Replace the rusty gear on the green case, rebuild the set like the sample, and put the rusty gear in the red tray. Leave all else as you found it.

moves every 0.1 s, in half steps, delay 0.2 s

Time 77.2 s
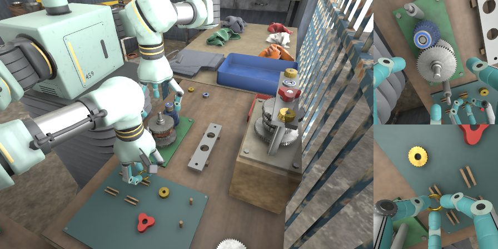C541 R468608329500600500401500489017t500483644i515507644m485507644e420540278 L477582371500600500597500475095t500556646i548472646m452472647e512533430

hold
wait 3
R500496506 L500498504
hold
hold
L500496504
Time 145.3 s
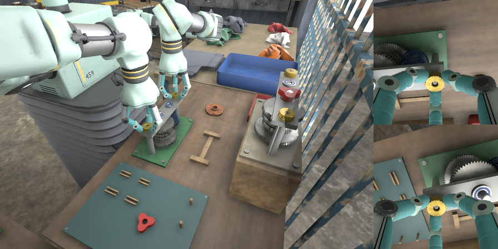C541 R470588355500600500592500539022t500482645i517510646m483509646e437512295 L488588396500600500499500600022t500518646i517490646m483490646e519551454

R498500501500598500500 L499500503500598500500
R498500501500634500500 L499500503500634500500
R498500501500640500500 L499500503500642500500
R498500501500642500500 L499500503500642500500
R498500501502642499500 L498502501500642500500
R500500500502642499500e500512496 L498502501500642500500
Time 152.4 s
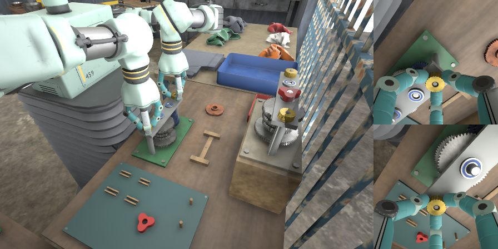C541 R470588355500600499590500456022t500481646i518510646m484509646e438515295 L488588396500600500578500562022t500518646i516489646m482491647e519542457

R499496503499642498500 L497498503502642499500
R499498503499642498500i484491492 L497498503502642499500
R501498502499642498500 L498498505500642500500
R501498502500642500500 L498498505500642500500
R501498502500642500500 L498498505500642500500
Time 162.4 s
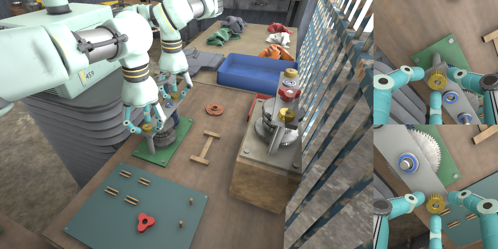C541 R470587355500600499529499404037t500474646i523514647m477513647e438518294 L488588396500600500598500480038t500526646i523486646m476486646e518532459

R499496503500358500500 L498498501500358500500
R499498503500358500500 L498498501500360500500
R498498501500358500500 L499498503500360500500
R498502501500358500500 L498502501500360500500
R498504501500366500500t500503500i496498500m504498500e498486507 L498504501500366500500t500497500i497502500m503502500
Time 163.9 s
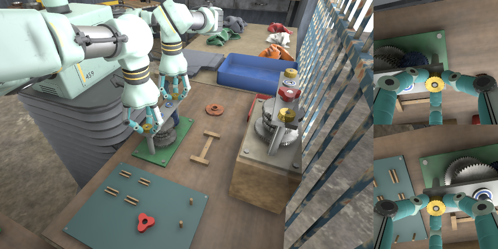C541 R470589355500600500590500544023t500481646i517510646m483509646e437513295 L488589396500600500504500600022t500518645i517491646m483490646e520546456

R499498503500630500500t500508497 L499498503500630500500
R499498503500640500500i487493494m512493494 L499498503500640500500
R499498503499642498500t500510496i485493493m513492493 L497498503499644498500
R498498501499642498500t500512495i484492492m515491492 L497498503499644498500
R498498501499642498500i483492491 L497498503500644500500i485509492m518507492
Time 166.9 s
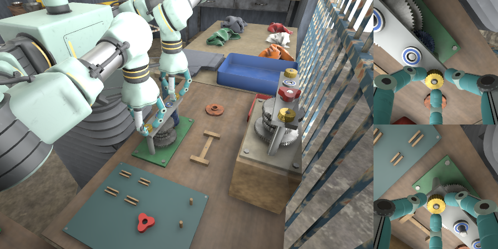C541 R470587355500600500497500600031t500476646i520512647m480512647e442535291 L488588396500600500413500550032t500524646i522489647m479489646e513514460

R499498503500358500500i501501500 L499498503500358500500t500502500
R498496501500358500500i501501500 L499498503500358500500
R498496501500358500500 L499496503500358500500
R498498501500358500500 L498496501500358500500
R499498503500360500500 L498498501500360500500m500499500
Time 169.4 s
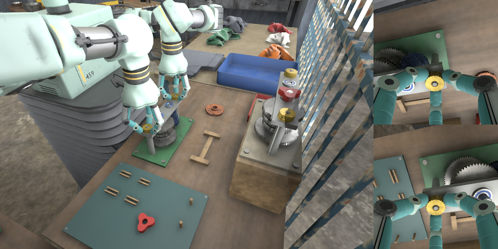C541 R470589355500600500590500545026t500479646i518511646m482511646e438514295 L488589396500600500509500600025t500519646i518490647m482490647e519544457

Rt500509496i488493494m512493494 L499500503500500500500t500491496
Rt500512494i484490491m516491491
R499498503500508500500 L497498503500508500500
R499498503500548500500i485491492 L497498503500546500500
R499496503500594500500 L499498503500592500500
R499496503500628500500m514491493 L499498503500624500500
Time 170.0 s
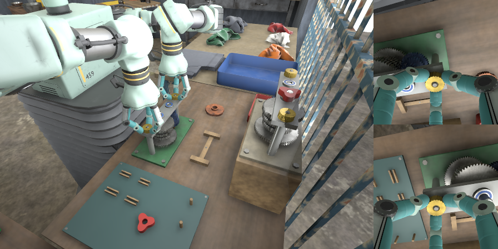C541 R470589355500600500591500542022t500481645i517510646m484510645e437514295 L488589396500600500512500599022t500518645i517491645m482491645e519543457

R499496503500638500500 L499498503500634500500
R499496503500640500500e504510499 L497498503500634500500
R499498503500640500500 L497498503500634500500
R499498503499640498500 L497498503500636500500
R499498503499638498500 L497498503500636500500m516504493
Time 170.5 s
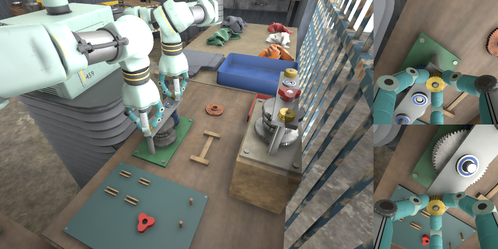C541 R470589355500600500591500458022t500481645i517509646m484509646e438517294 L488589396500600500582500558022t500518645i517491645m482492645e519537458

R499498503500638500500 L497498503500636500500
R499498503500640500500 L497498503500636500500i488508494
R499498503500640500500i484493492 L498498505500636500500
R499498503500640500500t500512495i485494493m511488493 L498498505500634500500
R499498503500640500500 L498498505500634500500
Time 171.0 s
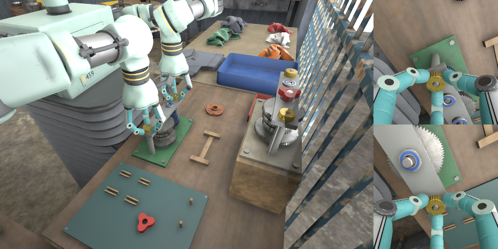C541 R470589355500600500495500400022t500480646i517509645m485511646e439521293 L488589396500600500586500448023t500519645i517491645m482492645e518528459

R499498503499640498500 L498498505500634500500
R499498503499640498500t500510496i487494494m510490494 L498498505500636500500
R499498503500640500500t500509497i489495495m509491495 L498500505500636500500m516502493
R501498502500640500500t500511496i487494494m510489494 L498500505500636500500
R501498502498640501500t500510496i489495495m508490495e509520501 L498500505500636500500
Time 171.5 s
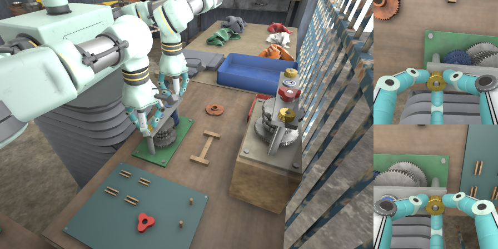C541 R469589355500600500409500458022t500480646i516509646m485510646e440527292 L488589396500600500498500400023t500520645i516491645m482492645e516523460

R499498503498640501500t500511495i487494493m510488493 L498500505500636500500
R499498503500640500500t500512495i485493493m512487492 L498500505500636500500i489509494m515502494
R498498501500640500500m511485492 L498500505502636499500
R498498501500640500500i483496492m509484492 L498500505502636499500t500490495i491512493
R499498503500640500500i483500493m507480492 L497500503500636500500i492515493m514500494
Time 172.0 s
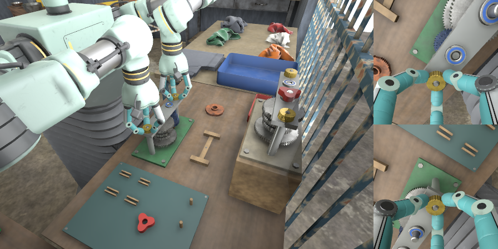C541 R470589355500600500420500560022t500481646i518506646m487513646e441532291 L488589396500600499413500451022t500520645i515489645m483493645e515518460

R501498502500634500500i483503493m506477492 L497500503500628500500i494519493m513500495
R501498502500594500500i483505494 L498500501500590500500i496522493m512499496
L496498500500546500500
Rt501512494i483507494m505477492 Li497523493m509498497
Lt499489495
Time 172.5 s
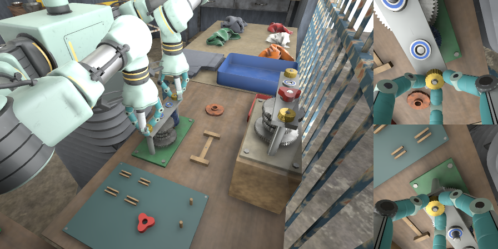C541 R469589355500600500500500600021t500481646i517503645m488516645e443537291 L488589397500600500407500537021t500520645i511483645m487493644e514515460

R502498499500502500500
Rt501510496i490498496m506485494 L493498498500502500500t500491497i495516495m506500498
Rt500504499i498496499m501495499 Lt500497499i498505499m502500499
R499496498t500499500i504495500m499501500 Lt500501500i501500500m499500500
Rt500498500i503498500m497501501 L494496500t500503500i503500500m498499500
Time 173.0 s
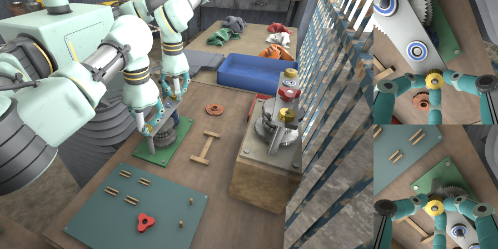C541 R470589355500600500502500600022t500480646i513513645m490515645e443537291 L488589397500600500408500540021t500520645i511483645m487492644e514515460

R497494499t500497500i504499500m496501501 L496494500t500504500i505500500m498499500
R498488501t500496500i504499500m495501500 L496488500t500505500i505500500m497498500
R498482501t500494500i508501500m490501500 L497482499t500504501i508500501m492496501
R499472503i507502501m490499501 L498472501t500504501i509503501m492496501
R497468499500498500500m492498501 L501466502500494500500t500505501i509503501m492496501
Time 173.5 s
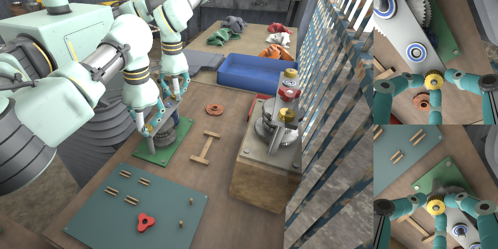C541 R470588355500600500503500600031t500475646i519511646m485517646e443536291 L488588396500600500409500540031t500525645i516481645m482490645e513514460

R499470481500492500500i502502501m496498501 L511462506500470500500t500513501i514498501m488493501
R500480455500484500500 L524466512500440500500t500520501i518492501m483490501
R503498419500474500500m499499500 L542474520500410500500t500520500i518491500m482490500
R503516396500468500500 L553482527500392500500m488493500
R504532383500464500500 L563492529500382500500i507497500
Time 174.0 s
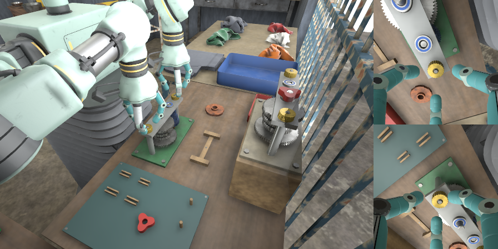C541 R470583350500600500496500600041t500472646i525514647m476515647e436533287 L490581397500600500402500519067t500543647i535479647m465480647e512511464

R505540380499462498500 L565500530500380500500
R504548383497460499500 L565510530500380500500m499499500
R504552385497460499500 L562516532500380500500
R505558391498460501500 L559524531500380500500
R503560396498462501500 L558530529502382499500
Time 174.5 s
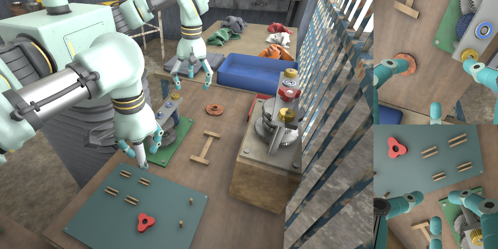C541 R471591324500600500468500595041t500471646i525514647m475515646e417537277 L505581404499600500425499434086t500551646i545474647m456475646e513515474

R501560414497466499500 L556536528502382499500
R502552433499472498500 L551542525502382499500
R500542457499480498500 L545550523499380498500
R501528474500488500500 L540554521499380498500
R498514490497494499500 L533560517499380498500
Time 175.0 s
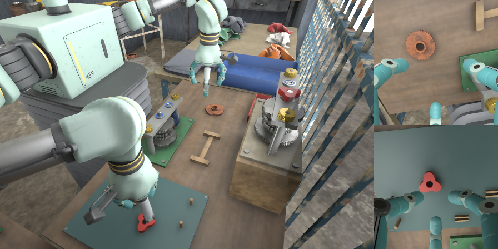C541 R472605303500600500445500583041t500471646i525514647m475515646e408543274 L517589410499600500508500400087t500551646i545474647m456474646e515524480

R499504498 L527560515500382500500
L521560511500390500500
R499498503500500500500 L516556509500400500500
L508544505499424498500
L504530505499446498500
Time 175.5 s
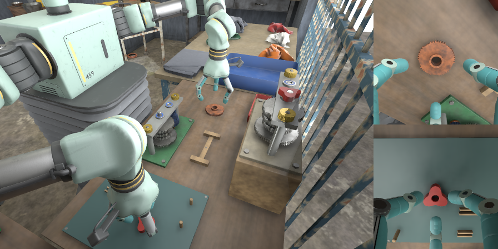C541 R472608301500600500441500581041t500471646i525514647m475515646e407544274 L525603413499600500584500445087t500551646i545474647m456474646e517536482

L500514504499472498500
L499504503500488500500
hold
hold
hold
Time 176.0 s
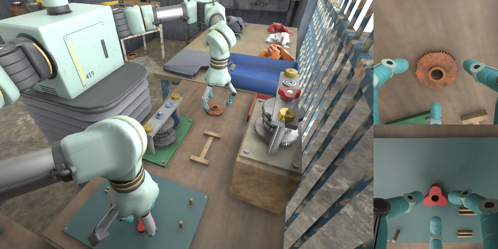C541 R472608301500600500441500581041t500471646i525514647m475515646e407544274 L526608413500600500597500475087t500551646i545474647m456474646e518540483

hold
R499510503 L498506501
R499522503 L498516501
R499532503 L498528501
R501528502t500504500i496498500m503498500e504508500 L500534500
R500518500t500511500i489494500m510494500 L500530500
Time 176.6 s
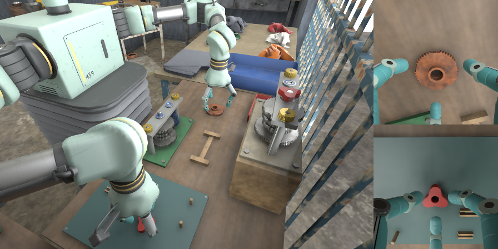C541 R473611301500600500441500581041t500471646i525514647m475515646e408545274 L526610413500600500597500474087t500551646i545474647m456474646e518542482

Rt500512500i489494500m510494500 L498522501t500496500i496502500m504502500
R499500503t500506500i495497499m505497500 L498510501t500488500i490506500m510506500
Rt500504498i493495496m506496497 Lt500488500i490506500m510506500
Rt500510494i485491491m514492492 Lt500493500i494504500m506503500
Rt500516491i478488487m520488487 L499500503t500496499i494504499m507504499
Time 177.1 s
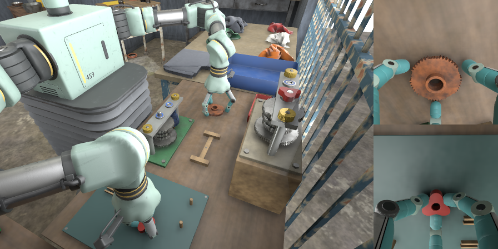C541 R473614301500600500441500581024t500481647i518510647m482510647e408546274 L526616413500600500597500474073t500544647i539478647m461478647e518545482

Rt500516492 Lt500488497i484509496m516510496
Ri479488487m520489488 Lt500480494i474515491m525515491
hold
Lt500481495i476514492
hold
hold
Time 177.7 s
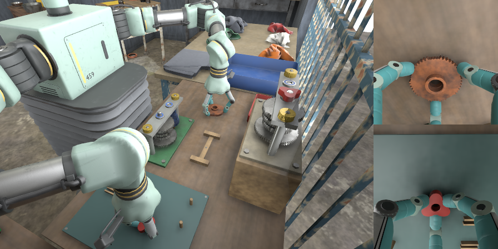C541 R473614301500600500441500581021t500482646i516509646m484509646e408546274 L526616413500600500597500474068t500542646i536479646m464479646e518545482

R498484501 L499486503
R499470503 L501474502
R498454511 L517460500500502500500
R499442526 L539452496500506500500
R502428551t500517492i479487487 L574448491499510498500
R505420573t500517491i478487486m521488487 L601452489499512498500
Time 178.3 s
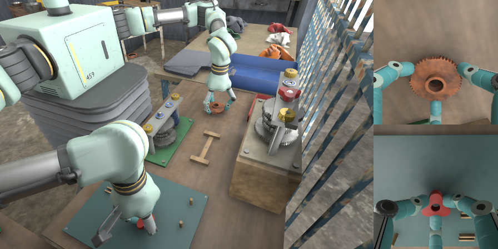C541 R473608302500600500441500581021t500482646i516509646m484509646e408543275 L529611412500600500596500473068t500542646i536479646m464479646e518542481

R506420592 L620458488500514500500
R503424602 L624466488500514500500
R505430607 L625472486499514498500
R505436612 L622480487499514498500
R504442616 L607488488499512498500
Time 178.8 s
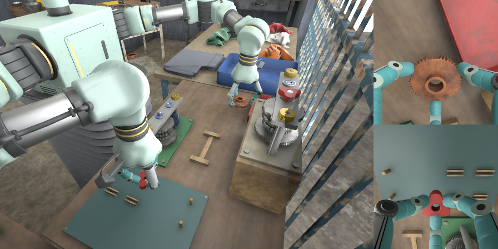C541 R474591322500600499441501581020t500482645i516509646m484509646e418535279 L555603409499600500593501463068t500542646i536479646m464479646e519537470

R504446616 L589498491499510498500
R505452618 L562504493
R506458620 L539508496501504497500
R504468621 L517504500
R503480619
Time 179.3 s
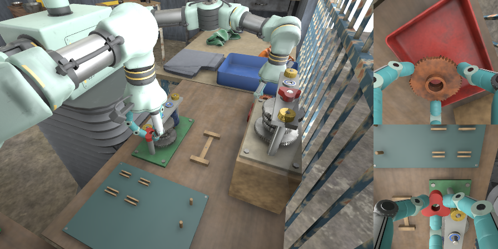C541 R476580348500600499441501581020t500482645i516509646m484509646e437527290 L574603407499600500590501457068t500542646i536479646m464479646e519540452

R504496604
R503510585 L496496501499500498500
R502518555
R500518532
R497512514
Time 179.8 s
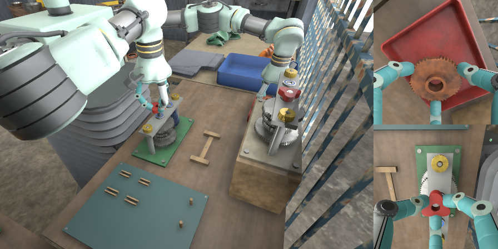C541 R477579368500600499441501581020t500482645i516509646m484509646e452526302 L575604407500600500590500456068t500542646i536479646m464479646e518540450

hold
hold
hold
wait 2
L494494500
L492494501
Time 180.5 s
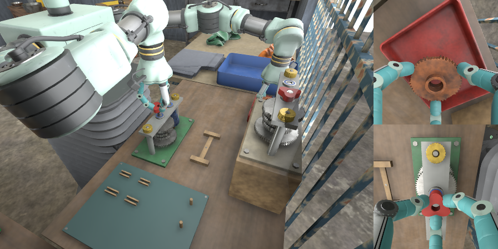C541 R477582371500600500441500581020t500482645i516509646m484509646e455528305 L575604407500600500590500457068t500542646i536479646m464479646e518541450

hold
hold
hold
R497504499t500518491i477486485m522487486
R497512497t500519490i476485484m523486485
R495518498
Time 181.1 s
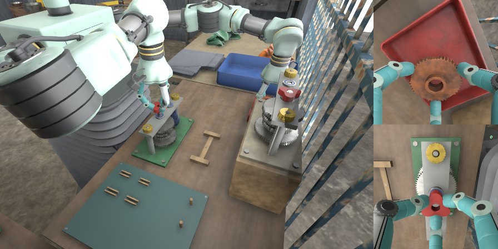C541 R477582371500600500441500581020t500482645i516509646m484509646e455528305 L575604407500600500590500457068t500542646i536479646m464479646e519540451

R496518500
R498518501
R498516501
R498516501
R497514499
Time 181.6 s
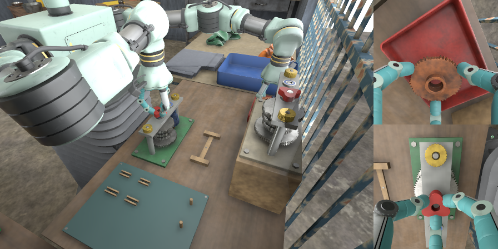C541 R477587371500600500441500581020t500482645i516509646m484509646e456532305 L575604407500600500590500457068t500542646i536479646m464479646e519540451

R497514499
R497518499
hold
Lm524516492
hold
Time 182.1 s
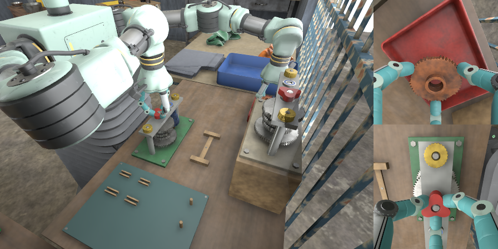C541 R477588371500600500441500581020t500482645i516509645m484509645e456533304 L574604407500600500590500457068t500542646i536479646m464479646e518541451

hold
R497506499
R497498499
R498494501
R498490501
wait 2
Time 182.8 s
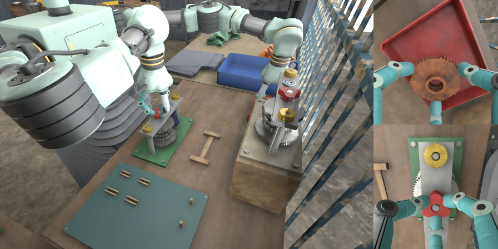C541 R477588371500600500441500581020t500482645i516509646m484509645e456532305 L575604407500600500590500456068t500542646i536479646m463479646e518541451

Ri475486483m524486484
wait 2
Rt500510496i487492493m513492493 L493506503t500480495i475516491m526516491
R498490501t500499500i500499500m500499500 L491516504t500479494i474516490m527516490
Rt500499500i501501500m499501500 L491530505
R497488499t500498500i502501500m498501500 L493536505
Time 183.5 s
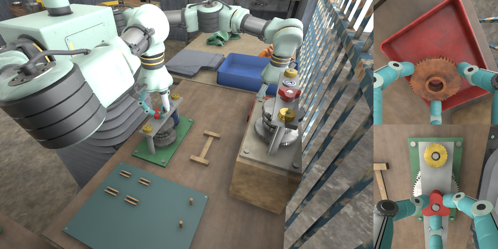C541 R477587371500600500441500581022t500481646i517510646m484510646e456532305 L574606407500600500590500457068t500542646i536479646m464479646e519541452

R496480500t500497499i502501499m497501499 L494536502
R495472498t500501499i499499499m501499499 L494530502
R492460484t500492500i507504500m493504500 L496520500
R487452462t500483501i514508501m486508501 L496514501
R477446430t500479501i518511500m482511501 L496506500
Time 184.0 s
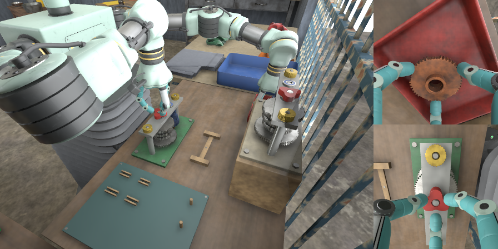C541 R477583370500600500441500581028t500478645i520511646m481511646e454529304 L574614408500600500590500457068t500542646i536479646m464479646e519546452

R469446403m486508500 L496498500
R461452384t500493500
R461460382t500497500i503502500
R465470393
R470480411
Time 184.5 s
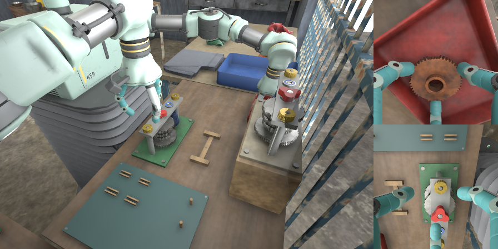C541 R471573352500600500441500581070t500457646i537522646m463522646e440523293 L574615407500600500590500457068t500542646i536479646m464479646e519547452

R479490435
R485498456
R492498479
R495498493
hold
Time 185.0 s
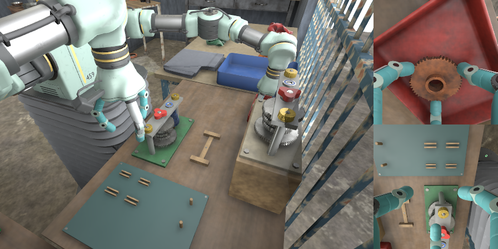C541 R466570334500600500441500581071t500456646i538522646m462522646e421523282 L574615407500600500590500457068t500542646i536479646m464479646e519547452

hold
Lt500489498i486509497m514509497
Lt500500501i499500500m500500501
Lt500501500i501499500m499499500
L496490501t500502500i502499500m498499500
L496482501t500503499i503499499m497499499
L496470501t500505500i504498500m496498500
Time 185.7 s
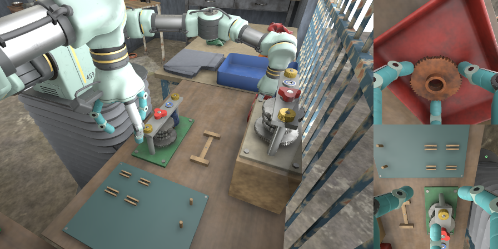C541 R466570334500600500441500581071t500456646i538522646m462522646e421523282 L574615407500600500590500456072t500544647i538478647m462478647e519547452

L495456504t500504500
L495446504t500503500i503498500m497498500
L490440506t500510500i509494500m491494500
L484438508t500515500i513492500m487492500
L470426516
